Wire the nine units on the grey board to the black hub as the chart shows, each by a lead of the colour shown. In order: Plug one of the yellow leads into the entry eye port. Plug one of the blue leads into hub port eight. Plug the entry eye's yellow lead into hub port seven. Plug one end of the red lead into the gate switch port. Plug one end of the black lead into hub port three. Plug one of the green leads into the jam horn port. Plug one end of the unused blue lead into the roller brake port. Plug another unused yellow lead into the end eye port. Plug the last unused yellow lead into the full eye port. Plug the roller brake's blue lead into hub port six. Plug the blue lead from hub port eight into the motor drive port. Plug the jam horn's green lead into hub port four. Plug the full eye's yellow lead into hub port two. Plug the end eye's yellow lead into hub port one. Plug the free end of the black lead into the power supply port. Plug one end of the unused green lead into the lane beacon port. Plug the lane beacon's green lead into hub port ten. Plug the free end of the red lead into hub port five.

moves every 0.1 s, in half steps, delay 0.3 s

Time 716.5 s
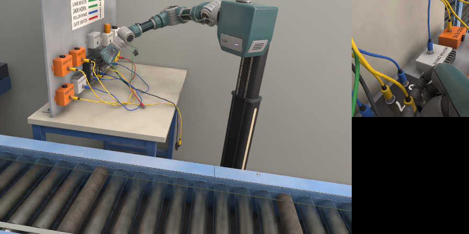C525 R410627655431566529489531405003t519535607i518560608m506545562r490542556l478542551e506561711

R493490502
hold
R493494502
R494494505
R493494502
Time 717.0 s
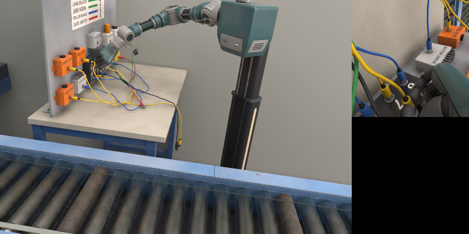C525 R410626656431566529489531405002t519535606i518559608m506545562r490542556l478542551e505560711

R492496501
hold
hold
hold
R492492501
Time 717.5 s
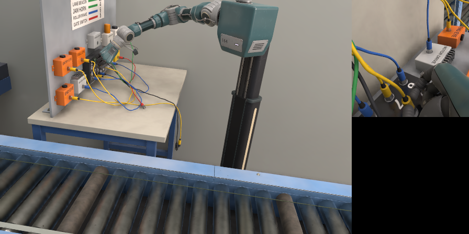C525 R410626656431567529489531405002t519535607i518559607m506545562r490542556l478542551e505560711

R490490500
R488490499
hold
R500498500t503524482i505477483r500501500
R503498502t498498504i499502504m500499512r500498510l501497509
Rt499501503i500499503
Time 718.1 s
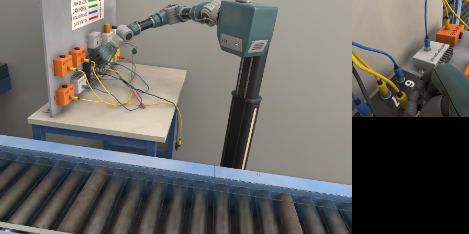C525 R408625656431566529489531405000t519542603i520552604m506545562r490542556l478542551e504559711

Rt500509496i501494497m500500508r500499507l501498506
Rt503521485i504482487m500501499r500501499l500501499
Rt505527477i506476479m500500497r500500497l501500497
Rt504522482i505480484m500500497r500500497l501501497
Rt503518486i504483488m500500497r500500497l501501498
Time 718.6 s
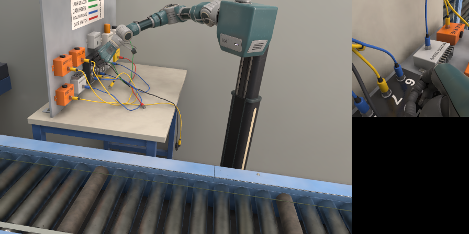C525 R407625656431566530489531406000t518542606i519552607m507544572r490541565l479539558e504559711

Rt503515489i504486490l500500498
R518490496t502511491i503490492
R537480491t501499498i501501498m500500502r500500502l500499502
R563468487495504504500t500488501i499512501m499501503l500499504
R578458487490512507500t500485503i499514502m499501504
R587458491483518509500t499488501m500499504r500500502l500500503
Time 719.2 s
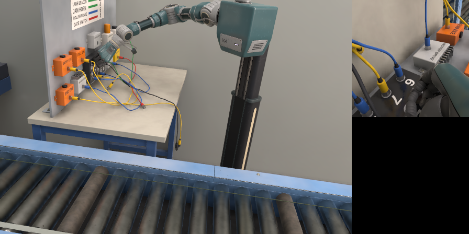C525 R409624656431566530489531405000t518542605i519552606m507544568r490541560l479540555e507561712

R586460493479524511500i499504501m500499503
R579468495476528509500t500500499r500500502
R568472497474528508500i500499500r500500502
R558478496474528505500
R550480498473528502500
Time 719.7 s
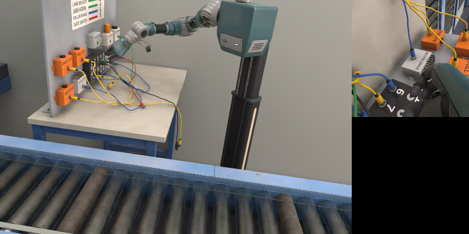C525 R429614653431565530474516405012t517528606i518566608m506543574r490541564l479539559e531582715

R541482499473528499500t500501500
R534486501473528499500
R529490502474528501500i499498499
R524492501476528499500
R520492503474528498500i500499500
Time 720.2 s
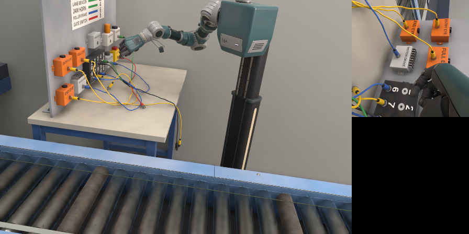C525 R443609653437571530451493413010t517529606i518565608m506544574r490541566l479539560e547597709

R519494505474528498500
R516496505474530498500
R514496505476530499500
R511498506475528496500
R511498506475528496500
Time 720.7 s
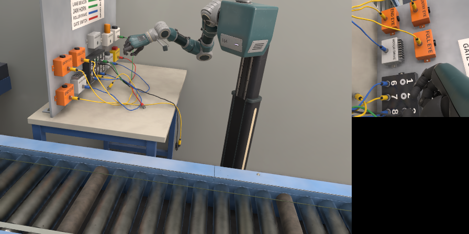C525 R449607655445579527431475432009t517530606i518564608m506544574r490541566l479539560e555608699

R510498507475530496500
R508500509475530496500
R506502509477530497500
R504506511477530497500
R503508510475528496500
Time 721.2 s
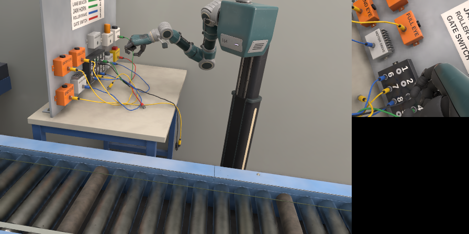C525 R452607657454586521415464460009t517530606i518564608m506544574r490541566l479539560e558617687

R500510510475528496500
R498510509477530497500
R498512509477530497500e494518458
R497514508475530496500e492508481
R494514508475530496500e491502496
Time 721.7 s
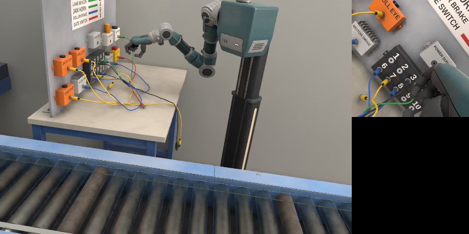C525 R452609659461591512408462492009t517530606i518564608m506544574r490541566l479539560e558623674

R494514508477530497500e489500502
R494512508477530497500e487506487
R494512505478532496500e483506489
R494512505478532496500e482502491
R494514505477530497500e483504487
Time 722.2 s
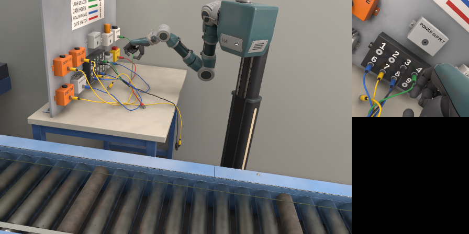C525 R451613661465594501409466525009t517530606i518564608m506544574r490541566l479539560e555625671

R494514505477530497500e483502492
R494512505477530497500e480502493
R494512505478530496500e479506479
R496514505478532496500e479506481
R496512502478532496500e480502493
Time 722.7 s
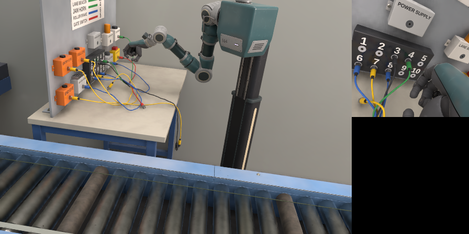C525 R449617663467594490419478555009t517530606i518564608m506544574r490541566l479539560e551626668

R496512505478532496500e482502491
R496512505477530497500e481498498
R495518504484524498500e489498504
R492526504491514498500e498500503
R492522504
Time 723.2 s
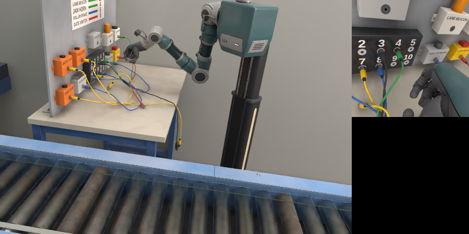C525 R447620664466592479438495578009t517530606i518564608m506544574r490541566l479539560e546626665

hold
hold
hold
R500506493501516498500
R500514487501530498500e483504479
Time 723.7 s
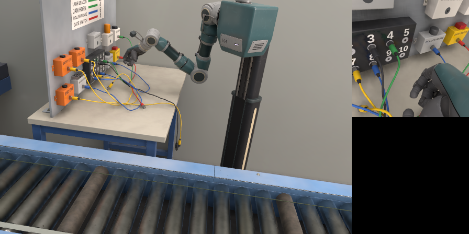C525 R445625665465591477445500583009t517530606i518564608m506544574r490541566l479539560e546626665

R497520480502536497500e477500487
R498520483502536497500e473500482
R497518485501536496500
R498518483501536496500
R498518483502536497500
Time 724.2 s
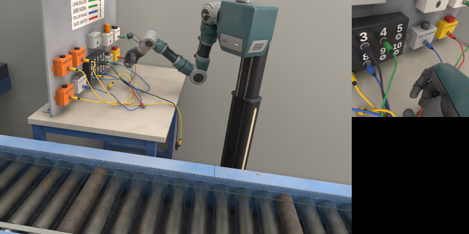C525 R444628662463592485462500593009t517530606i518564608m506544574r490541566l479539560e542627661

R498518486502534497500
R500522490501522498500
R501526496
R504522501
R504512501
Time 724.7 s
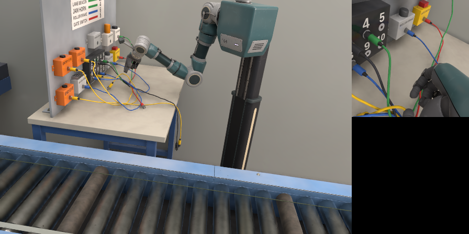C525 R443633659463593497493500600009t517530606i518564608m506544574r490541566l479539560e536628649

R503504500
hold
hold
hold
hold
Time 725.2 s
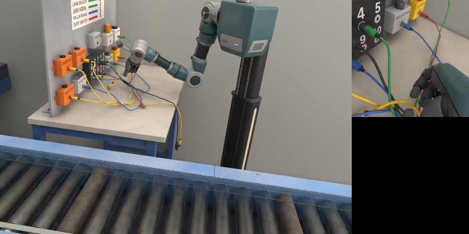C525 R443637659463593498494500600009t517530606i518564608m506544574r490541566l479539560e538628649

hold
R502498501
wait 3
R503500500t500504501i500495500
R503502500
Rt500504500i500495500
Ri501495500
R503500500t500502500i501495500
Rt500502500i501494500
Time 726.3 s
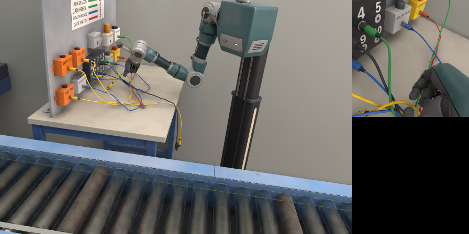C525 R443638659463593498494500600003t517534607i518560608m506544574r490541566l479539560e538628649

Rt500502500i500494499
Rt500503500
Rt500503500i501495499
Rt500504499i501495498
Rt500505499
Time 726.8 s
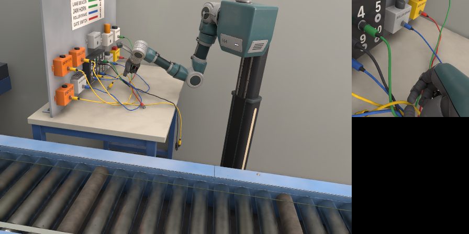C525 R443638659463593498494500600000t517536607i519553609m506543574r490541566l479539560e538628649

Rt500502498i500497498
Rt501505497i501495496m500500498r500500498l500500498
Rt501506496i502494495m500500497r500500497l501500497
Ri501494496m500500497
Rm500500497r500500497l501501497
Rm500500497r499500497
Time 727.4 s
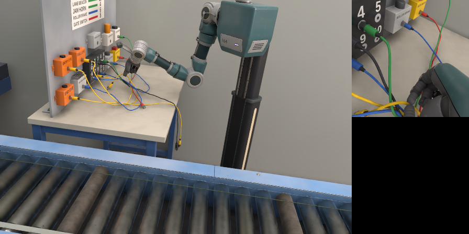C525 R443638659463593498494500600000t518537607i519552608m506544573r490541565l479539559e538628649

Rm500500497l500500498
Rm500500497r500500497l500500498
Rm500500497l500500498
Rm500500497r500501497l500501498
Rm500500497l500501498
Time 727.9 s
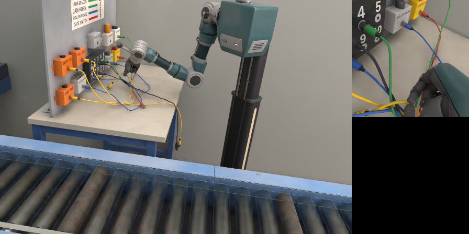C525 R443638659463593498494500600000t518537607i519552608m506544568r490540560l479540555e538628649

hold
R503492500500502500500m500501498r500501499l500501499
R504482501500504500500r500501499l500501499e488498503
R503470502500508500500m500501499e480496503
R505460504500510500500r499501499
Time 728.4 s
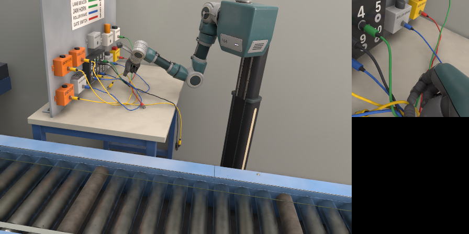C525 R443638659463593498494500600000t518537607i519552608m506544564r490541557l478541552e538628649

R505452504500512500500
R508450503500512500500
R506452505500512500500
R506452505500512500500
R508452506500512500500
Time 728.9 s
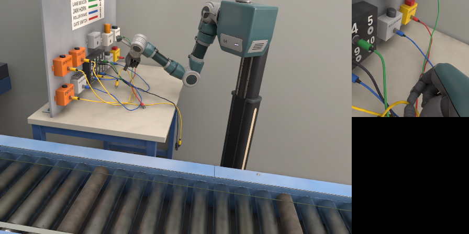C525 R443628660463593501503500600000t518537607i519552608m506545563r489543556l478542551e531627648

R511452506502512501500e474492462
R520458507502512501500e484496442
R527464508500512500500e490496440
R535474514500512500500e500498454
R539482518500514500500e508500466
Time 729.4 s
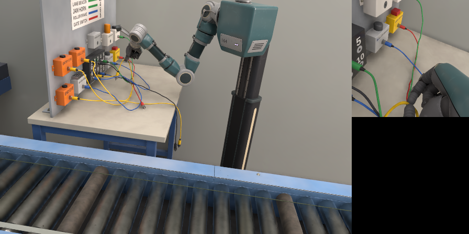C525 R445616662463593505514500599000t518537607i519552608m506545563r489543556l478542551e524625640

R544490518500514500500e515502474
R545494517500512500500e517504481
R539498515500510500500e518504486
R532498511502508501500e513504493
R520498507e508502496
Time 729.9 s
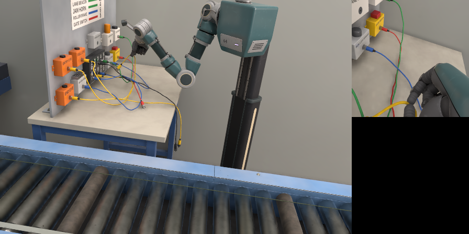C525 R455612667464593509525501597000t518537607i519552608m506545563r489543556l478542551e527625631

R510498503501502498500
hold
hold
hold
hold
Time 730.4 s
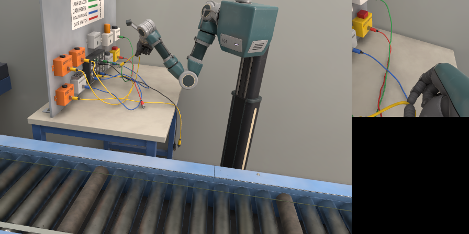C525 R459612669465593511529500596000t518537607i519552608m506545563r489543556l478542551e529626630

hold
R510502503499506502500
R520504507500512503500
R530508513502518501500e511500486
R537510518500524500500e513500480
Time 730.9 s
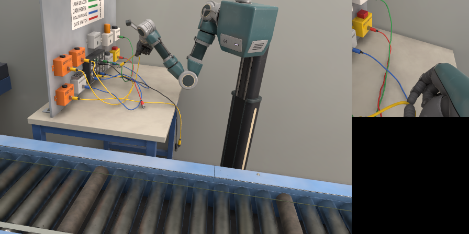C525 R460612669465593511530500595000t518537607i519552608m506545563r489543556l478542551e529626630

R538512519500526500500e511500478
R538512519502526501500e511500483
R539514518502526501500e512500484
R539514518502528501500e511498486
R538516519501528498500e509498484
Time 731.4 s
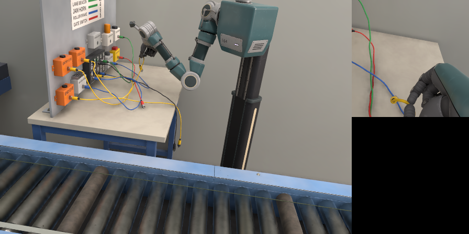C525 R468615674467593518548500588000t518537607i519552608m506545563r489543556l478542551e533626626

R537516518501526498500e508498486
R537516518502526501500e508498486
R538518516502528501500e507500488
R538520516500528500500e506498489
R533522515500526500500e506498489
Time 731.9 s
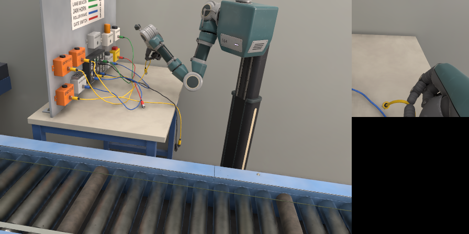C525 R477620679472592526568500573000t518537607i519552608m506545563r489543556l478542551e536626622

R533522515502526501500e506498489
R533526513503526500500e506498489
R530530510501526498500
R524534508500526500500
R518538506500526503500
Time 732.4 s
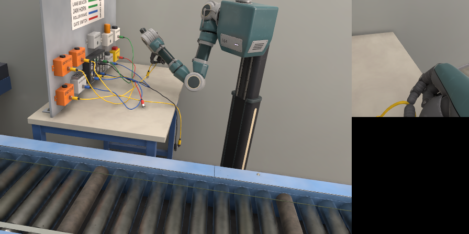C525 R486626683479592533584499555000t518537607i519552608m506545563r489543556l478542551e538625618

R515540504502526501500
R510540500502528501500
R505540496500528500500
R500542493500526500500
R500542490502524501500
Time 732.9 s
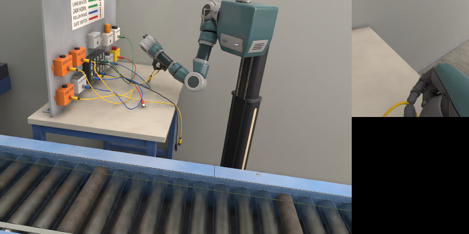C525 R490636685487592538594500533000t518537607i519552608m506545563r489543556l478542551e537624616

R498540489502518501500
R497540488500512500500
R495540486e504504505
R495538484e512508511
R497530488e512506511
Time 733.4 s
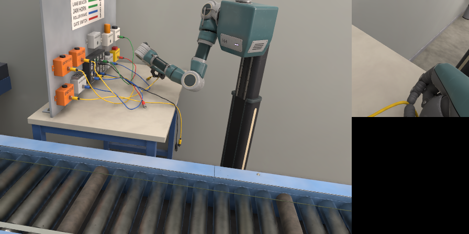C525 R489647683494591540599500515000t518537607i519552608m506545563r489543556l478542551e534623614

R497520490e505502506
R499510494e502502504
hold
hold
hold
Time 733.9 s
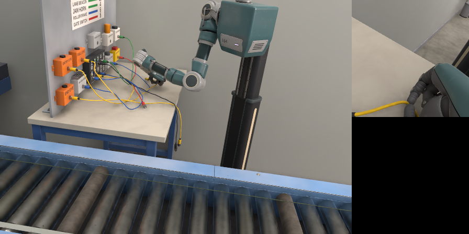C525 R488654680494591540599500515000t518537607i519552608m506545563r489543556l478542551e536624615

hold
hold
R504492501
R508484503500502500500e492496494
R510474507500504500500e487492487
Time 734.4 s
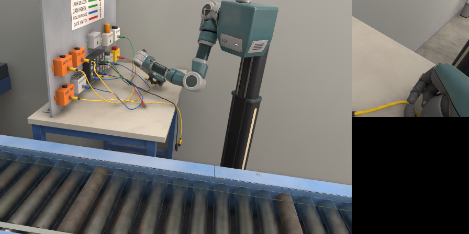C525 R488654680494591540599500515000t518537607i519552608m506545563r489543556l478542551e536624615

R513468510e484492488
R516468512502504501500e487494490
R521470516e491496496
R524478518500504500500
R529488522500504500500
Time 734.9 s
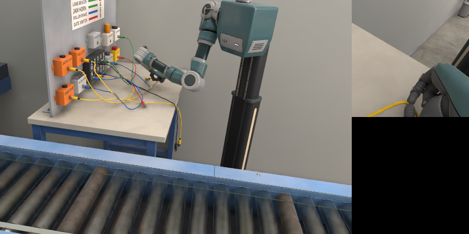C525 R490648682495591540599500512000t518537607i519552608m506545563r489543556l478542551e534623613

R530502523500504500500
R528512519e518510516
R523524513500504500500e523512520
R515532507e521510519
R509536502500504500500e518508516
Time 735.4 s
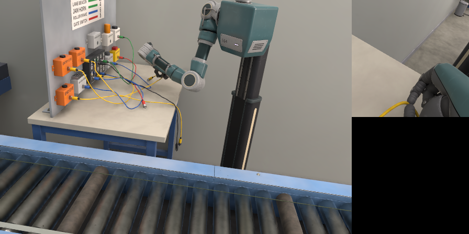C525 R497647687496592540600500509000t518537607i519552608m506545563r489543556l478542551e536624615

R506536499e515508517
R504530498500502500500e512506514
R504522498500502500500e507504510
Re502502507
R503502500
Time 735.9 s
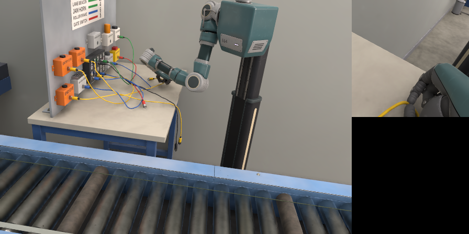C525 R499656688498591540600500507000t518537607i519552608m506545563r489543556l478542551e541626619

hold
hold
hold
hold
hold
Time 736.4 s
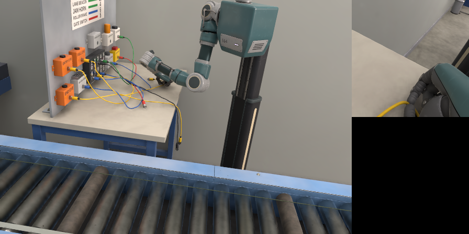C525 R499657687498591540600500506000t518537606i519552608m506545563r489543556l478542551e541626619

Rt500505498i501496497m500500501
Rt500499499i500503499m500499504r500499504l500499501
Rt500493501i499511500m500499509r501498508l501498505
Rt500490501i498514500m500499506r500499506l501498508
Rt500491501i499512500
